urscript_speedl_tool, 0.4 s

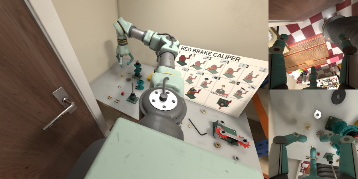R -72 393 627, 0 100 -1, 74 0 -67, 38, tips 0 -27 133, 24 14 133, -23 13 133. L -414 260 -301, 0 100 0, 37 0 93, 142, tips 0 82 147, 71 -41 147, -71 -41 147. Base. Head -68 46. Camera 502, 0 72 70, 100 0 0

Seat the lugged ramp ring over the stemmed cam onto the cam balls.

speedl(in_tool([0.101, -0.011, 0.107, 0.00, 0.00, -0.63]), a=5) # right
rq_move(186) # right
set_thumb([0.000, 0.000, 0.000]) # right
set_index([0.000, 0.000, 0.000]) # right
set_middle([0.000, 0.000, 0.000]) # right
speedl(in_tool([0.000, 0.001, 0.000, 0.00, 0.00, 0.00]), a=5) # left
rq_move(0) # left
set_thumb([0.000, 0.000, 0.000]) # left
set_index([0.000, 0.000, 0.000]) # left
set_middle([0.000, 0.000, 0.000]) # left
set_base([0.000, 0.000, 0.000])
set_head([0.00, 0.00])
